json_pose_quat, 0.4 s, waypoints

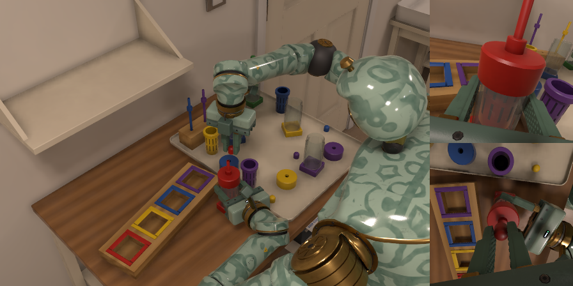R 477 -10 214, 1 0 -100, -97 -23 -1, 17. L 480 4 84, 92 -38 -13, -38 -92 1, 54. Base. Camera -66 707 1017, 48 -58 -66, -79 -61 -4
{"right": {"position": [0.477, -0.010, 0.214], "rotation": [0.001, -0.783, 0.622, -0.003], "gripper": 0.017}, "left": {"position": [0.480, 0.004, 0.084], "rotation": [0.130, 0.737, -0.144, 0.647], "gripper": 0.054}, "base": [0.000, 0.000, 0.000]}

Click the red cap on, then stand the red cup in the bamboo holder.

{"right": {"position": [0.475, 0.006, 0.218], "rotation": [0.003, -0.783, 0.622, -0.002], "gripper": 0.000}, "left": {"rotation": [0.130, 0.739, -0.144, 0.645], "gripper": 0.044}}
